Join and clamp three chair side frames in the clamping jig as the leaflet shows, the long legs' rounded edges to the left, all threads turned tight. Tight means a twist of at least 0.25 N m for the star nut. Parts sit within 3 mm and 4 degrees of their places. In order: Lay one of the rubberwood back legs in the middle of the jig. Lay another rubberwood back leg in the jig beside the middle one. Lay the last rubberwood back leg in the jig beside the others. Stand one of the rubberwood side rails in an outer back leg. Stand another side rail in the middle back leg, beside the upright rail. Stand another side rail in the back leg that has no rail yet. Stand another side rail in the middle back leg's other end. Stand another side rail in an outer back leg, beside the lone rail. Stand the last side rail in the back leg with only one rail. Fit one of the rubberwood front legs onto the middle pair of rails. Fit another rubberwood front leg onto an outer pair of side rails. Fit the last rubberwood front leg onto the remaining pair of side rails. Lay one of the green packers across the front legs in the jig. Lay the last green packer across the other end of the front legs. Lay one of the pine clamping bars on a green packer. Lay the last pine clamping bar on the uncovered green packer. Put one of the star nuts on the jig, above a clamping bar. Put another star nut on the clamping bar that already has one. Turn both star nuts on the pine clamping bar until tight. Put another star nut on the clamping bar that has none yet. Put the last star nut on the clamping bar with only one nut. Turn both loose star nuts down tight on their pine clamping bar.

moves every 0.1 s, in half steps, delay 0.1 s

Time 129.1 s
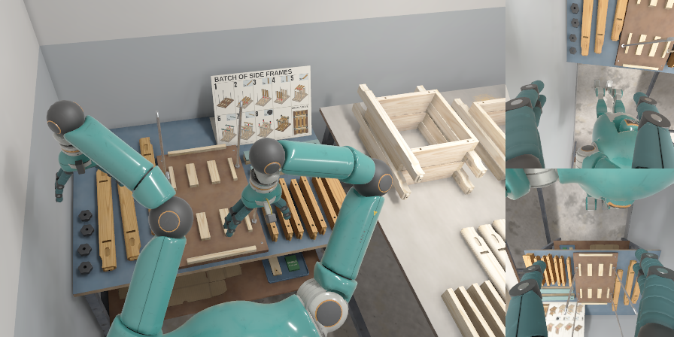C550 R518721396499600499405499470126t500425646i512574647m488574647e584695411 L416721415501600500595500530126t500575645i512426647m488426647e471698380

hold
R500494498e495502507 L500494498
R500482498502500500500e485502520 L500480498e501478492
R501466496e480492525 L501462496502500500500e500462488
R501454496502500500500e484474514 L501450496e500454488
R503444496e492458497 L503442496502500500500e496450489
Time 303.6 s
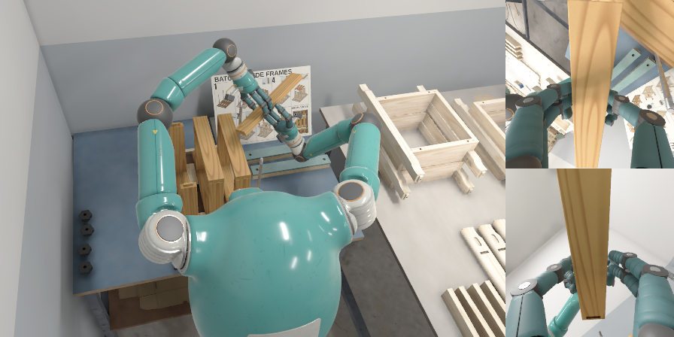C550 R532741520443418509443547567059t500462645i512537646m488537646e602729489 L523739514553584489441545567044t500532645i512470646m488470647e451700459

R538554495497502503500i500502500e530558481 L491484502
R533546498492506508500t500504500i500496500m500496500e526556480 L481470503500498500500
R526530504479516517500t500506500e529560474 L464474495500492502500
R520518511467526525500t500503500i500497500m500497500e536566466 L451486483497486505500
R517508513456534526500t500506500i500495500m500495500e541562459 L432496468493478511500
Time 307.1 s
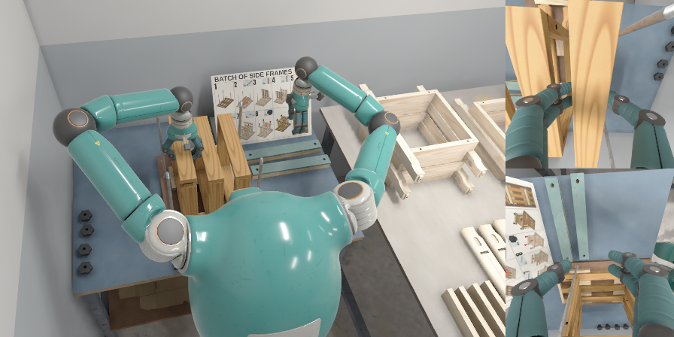C550 R555767529498600499525499403054t500464645i512535646m488535647e614724485 L464761480499600503403500475044t500531645i512470646m488470647e411684430

L498510500
L500508500
L502508500
L502508500
L500506500
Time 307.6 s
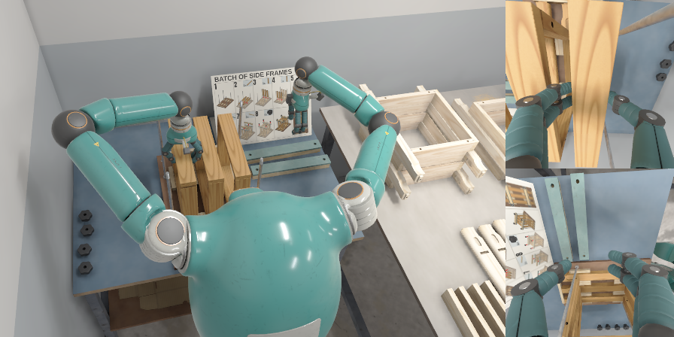C550 R555767529498600499525499403054t500464645i512535646m488535647e614724485 L464764480499600504403500475044t500531645i512470646m488470647e410686430

hold
hold
L500500500
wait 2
L500504500
L500508500
L500508500
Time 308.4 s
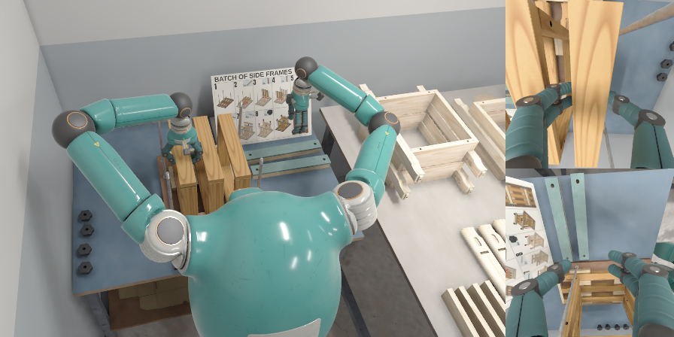C550 R555767529498600499525499403054t500464645i512535646m488535647e614724485 L464765480499600504403500475044t500531645i512470646m488470647e410686430

L500506500t500481495i500514497m500515496
L500504500t500494499i500505499m500505499
Lt500501500i500499500m500499500
L500502500t500502500i500498500m500498500
L500496500t500503500i500497500m500497500
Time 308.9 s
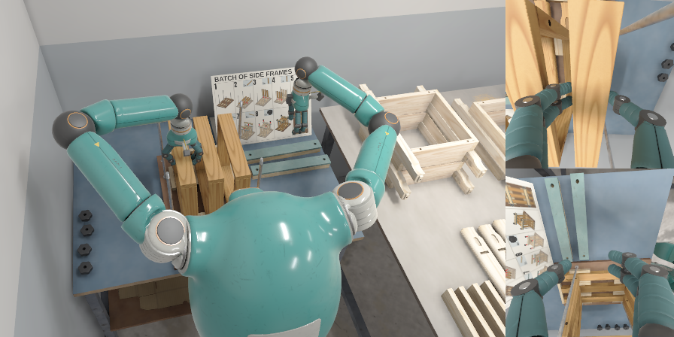C550 R555767529498600499525499403054t500464645i512535646m488535647e614724485 L464766480500600504403500475047t500533645i512469646m488469647e409687430

L500470500t500503500i500496500m500496500
L498446500t500503500e502474484
L485444500t500501500m500497500e499474479
L470454505t500501500
L441456512498502500500i500499500
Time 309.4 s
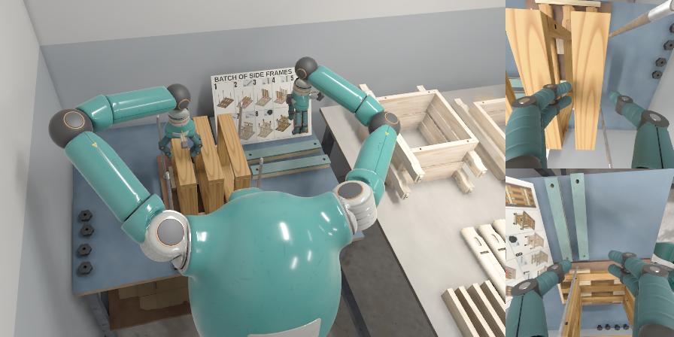C550 R555767529498600499525499403054t500464645i512535646m488535647e614724485 L462756480499600504403500475054t500537645i512465646m488465647e409683428

L417452516
L402450519499502498500
L398452519e478502465
L397460523498500500500e486502476
L397468525496500501500e491504487
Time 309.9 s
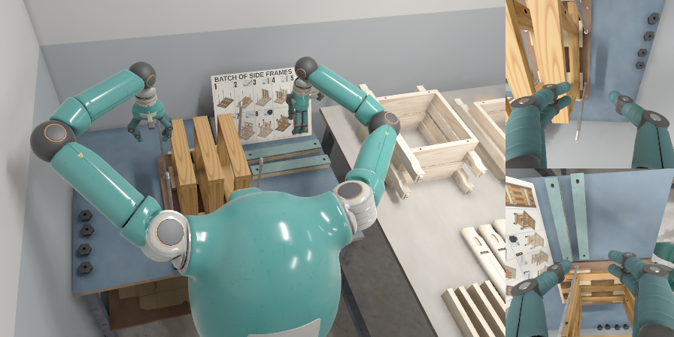C550 R555767529498600499525499403054t500464645i512535646m488535647e614724485 L438743485501600503403502476055t500537645i512465646m488465647e402684418

L396476527496498501500e496508501
L402480529496498501500e499510510
L419478525498498501500e503506511
L440488516e505504514
L469492509
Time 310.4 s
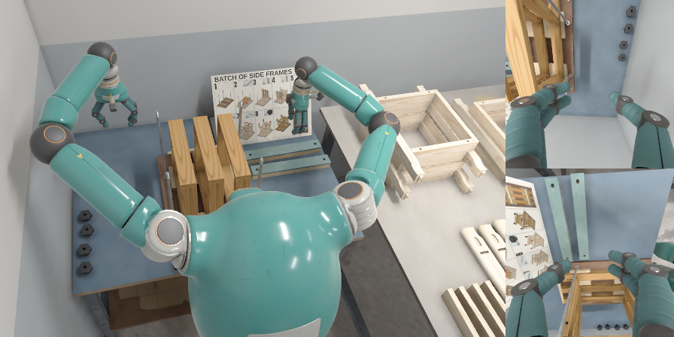C550 R555767529498600499525499403054t500464645i512535646m488535647e614724485 L413737492502600499403502475055t500537645i512465646m488465647e401685418

hold
hold
hold
hold
L500500500 B505495500
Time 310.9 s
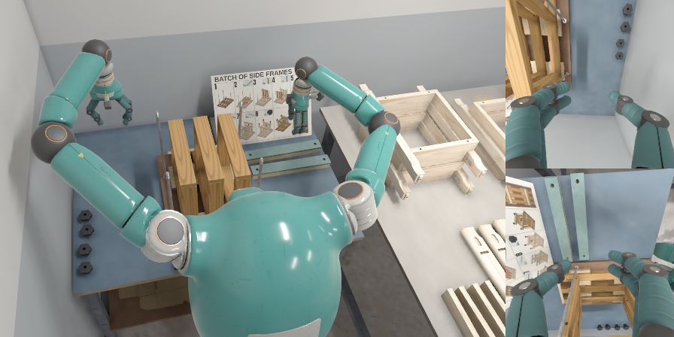C550 R555767529498600499525499403054t500464645i512535646m488535647e614724484 L411736492501600500403501475055t500537645i512465646m488465647e402686419

B514487500
B522479500
B527474500
B528473500
B524477500
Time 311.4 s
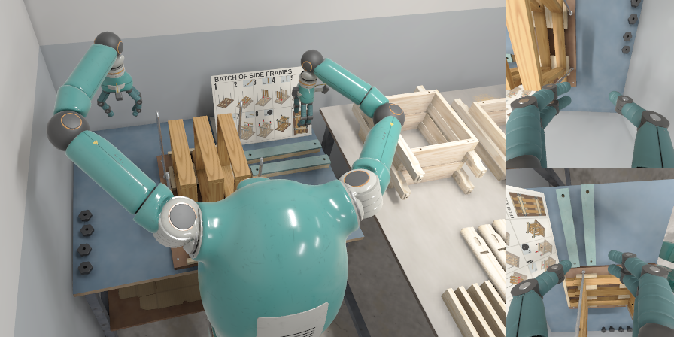C550 R562768541498600499525499403054t500464645i512535646m488535647e619724494 L417737505501600500403501475055t500537645i512465646m488465647e407686428

B516485500
hold
hold
hold
hold
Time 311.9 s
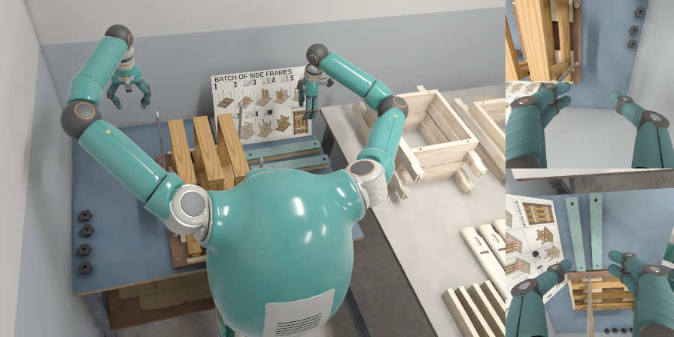C550 R565767548498600499525499403054t500464645i512535646m488535647e624724503 L421736511501600500403501475055t500537645i512465646m488465647e412686437

hold
hold
hold
hold
hold
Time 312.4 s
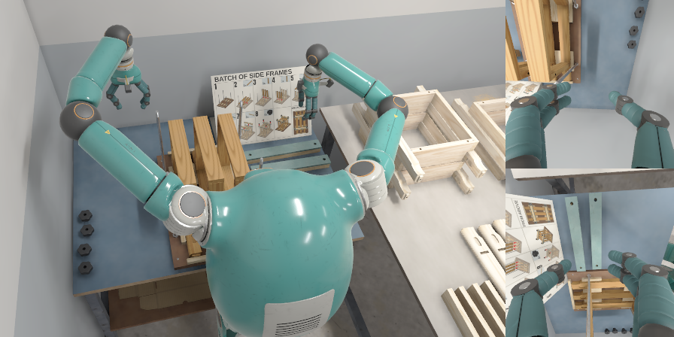C550 R565767548498600499525499403054t500464645i512535646m488535647e624724503 L421736511501600500403501475055t500537645i512465646m488465647e412686437

hold
R500516506498532500500 L487524484496504501500t500499500m500501500
R499530510499564498500 L472550466489508503500t500496500i500503500m500504500
R499538512499588498500 L460572453484510504500t500500501i500500501m500501500
R498536514499600498500 L456580447481512503500t500497500i500503500m500503500
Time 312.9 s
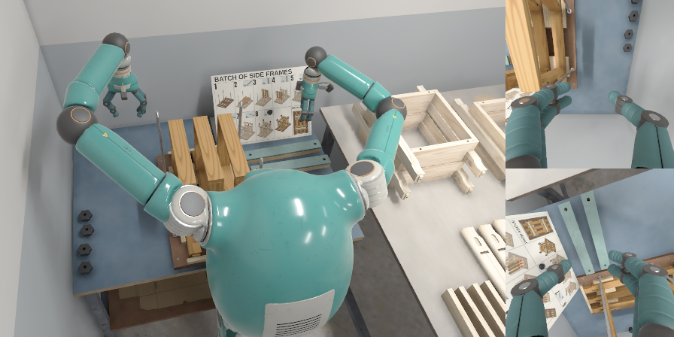C550 R566771549499600499494499400054t500464645i512535646m488535647e623725503 L417743506499600495402498479052t500535645i512466646m488466647e410688435

R499536512497606497500 L455584443479514503500t500501500i500499500m500499500
R499532512497608497500 L454584445479514501500e484524483
R499532512499608498500 L455584443482516499500i500499500e484522483
R501534513499608498500 L453582443484518500500
R500540515499608498500e494518500 L455584443484518500500
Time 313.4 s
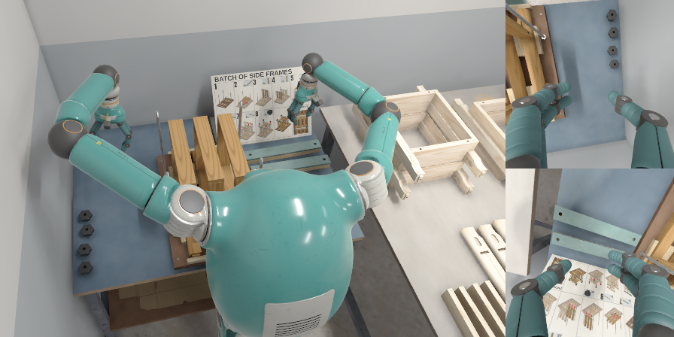C550 R565781552500600497413498450054t500464645i512535646m488535647e621730504 L405766490496597477400494493053t500536645i512465646m488466647e405695430

R499544518500608498500e490518499 L455582443482518499500
R497564522500608500500e485530500 L455584441480516499500
R498578524500608500500 L455584443480516499500
R497580526500608500500 L454586445479516501500
R497576526500606500500 L456586445481516501500
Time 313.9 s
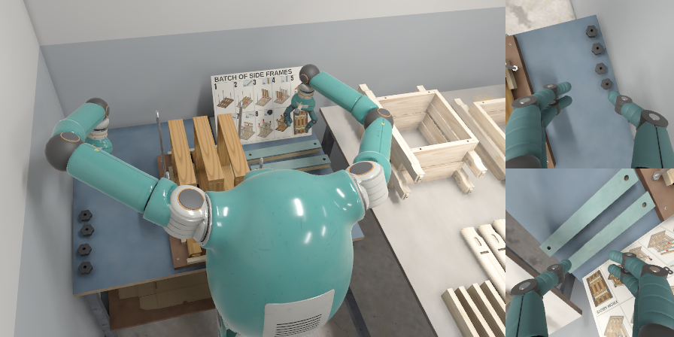C550 R565799558498600498416500555054t500464645i512535646m488535647e616740504 L391791473491591459401495512053t500536645i512465646m488466647e401706429

R498574522500602500500 L458586446482516499500
R497570518500594498500 L459586448482516499500
R499564512500566500500 L462584453484516500500e503542519
R499554506500534500500 L467580459488514499500e503542519
R501530502502514500500 L478568474492508498500
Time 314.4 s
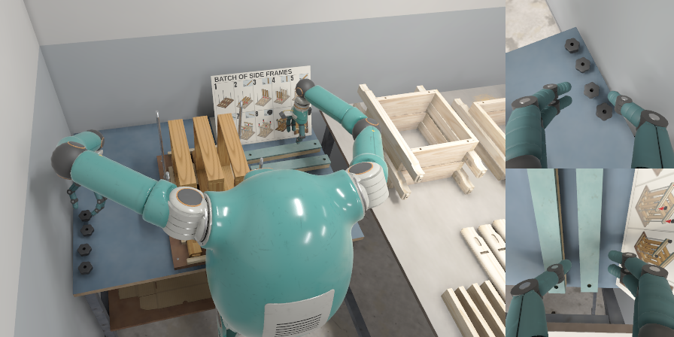C550 R565816562498600499469501595054t500464645i512535646m488535647e611749503 L381812460485584448403499525053t500536645i512465646m488466647e401715432

R500512500 L489556487496504499500
L497528497
hold
R500500498 L500500500
hold
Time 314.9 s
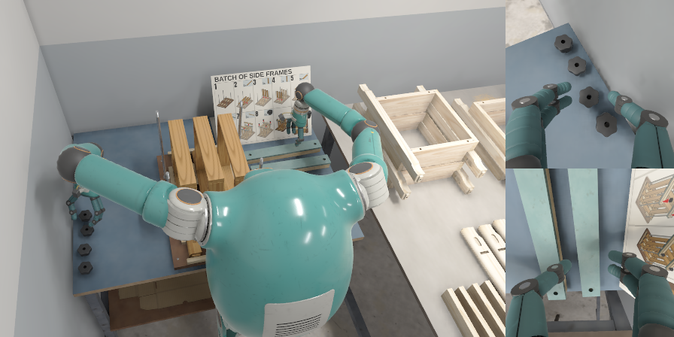C550 R565818562498600500473500596054t500464645i512535646m488535647e610750503 L379821457484583446404500528053t500536645i512465646m488466647e401723435

R500504500
R500520498499498496500
R501538496500498492500
R500544498
R500544500
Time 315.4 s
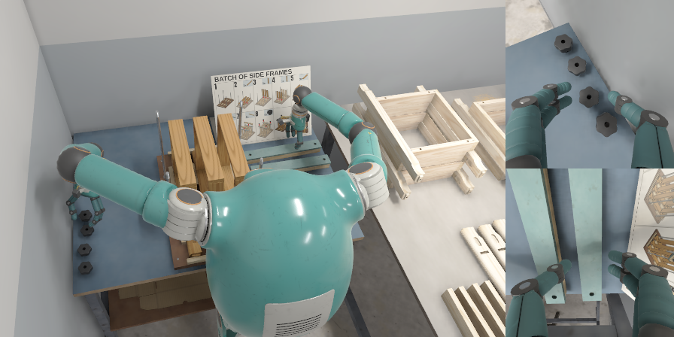C550 R565824562501600499472501596054t500464645i512535646m488535647e608752503 L379821457484583446404500528053t500536645i512465646m488466647e401723434

R500540500
R500536500t500504500i500496500m500496500
R500522500i500495500m500495500
R498510500t500505500m500495500
Rt500504500i500495500m500495500
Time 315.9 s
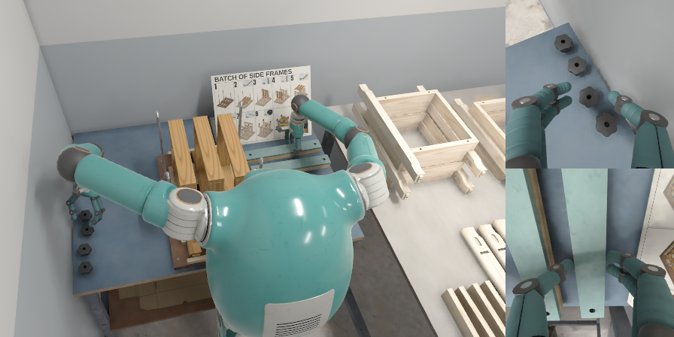C550 R565832562502600500472501596047t500467645i512532646m488532647e605756502 L379821457484583446404500528053t500536645i512465646m488466647e401723434

R500502500t500504500i500495500m500495500
Rt500499500i500499500m500498500
Rt500508498i500494499m500493498
Rt500518495i500488497m500487496
Rt500525492i500482495m500482495
R500496500m500482495
R500478500t500524492i500481495m500481495
R500456500
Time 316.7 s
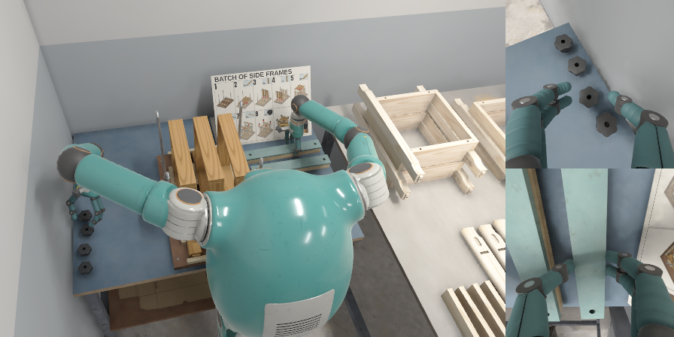C550 R565831562502600500472501596040t500471645i512528646m488528646e605756502 L379821457484583446404500528053t500536645i512465646m488466647e401723434

R500434500e523466508
R496422501e520460509
R484410506502504500500e509458513
R469406509501508502500e495460513
R459402508503508503500e484458514
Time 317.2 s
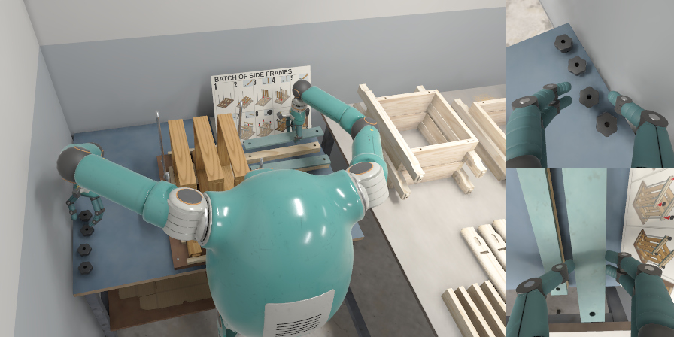C550 R563813563501600501474499597040t500471645i512528646m488528646e609748504 L379821457484583446404500528053t500536645i512465646m488466647e401723434

R453400507503508503500e478456515
R450400504503508505500e473454516
R450402502503508505500
R447400497503508503500
R442404492503508503500
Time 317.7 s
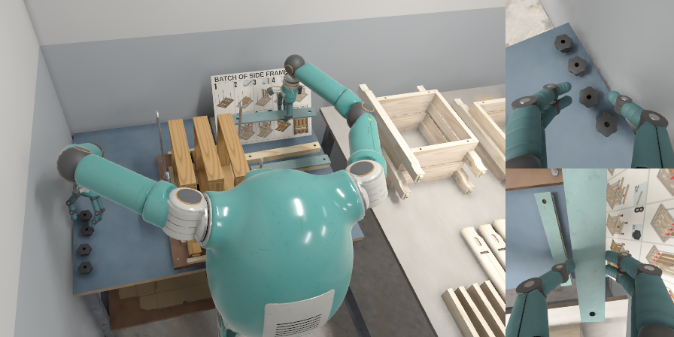C550 R550786564498600505482495598040t500471645i512528646m488528646e604737508 L379821457484583446404500528053t500536645i512465646m488466647e401723434

R441406487503506503500
R440408483501506502500
R438410478501506502500
R435412473501506502500
R434414469501504502500e455440499
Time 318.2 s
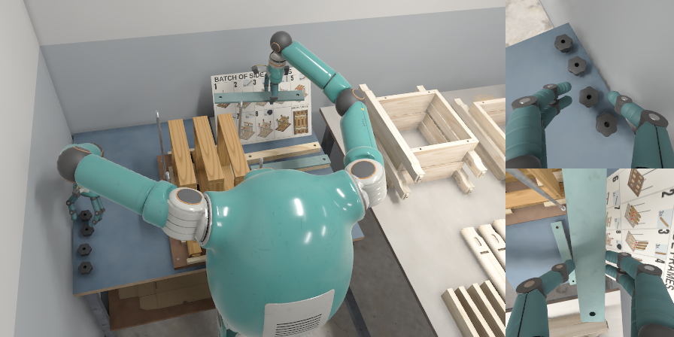C550 R533761560496600507488492599040t500471645i512528646m488528646e592725510 L379821457484583446404500528053t500536645i512465646m488466647e401723435

R432418466501504502500e456430495
R431420462e453426490
R430424458e446434486
R436432459500498500500e445440482
R440448460498496500500e443450479
